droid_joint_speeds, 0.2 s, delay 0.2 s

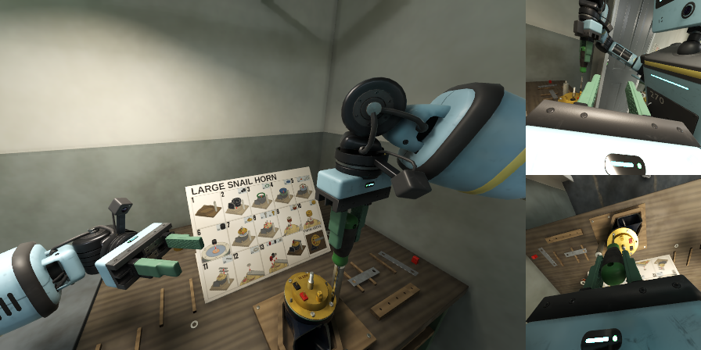R joints 137 31 -77 95 -72 109 -136, 485 -141 259, 0 0 -100, -42 91 0, 31. L joints 99 55 -72 101 1 64 -92, 454 124 248, -30 -93 20, -95 30 0, 46. Torso joints 376. Base. Camera 219 0 469, 94 0 -34, 0 -100 0

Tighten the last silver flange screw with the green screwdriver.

[-0.05, 0.03, -0.03, 0.07, -0.04, -0.06, 0.10, 1.00, 0.00, 0.00, 0.00, 0.00, 0.00, 0.00, 0.00, 0.58, 0.000, 0.000, 0.000, 0.00]
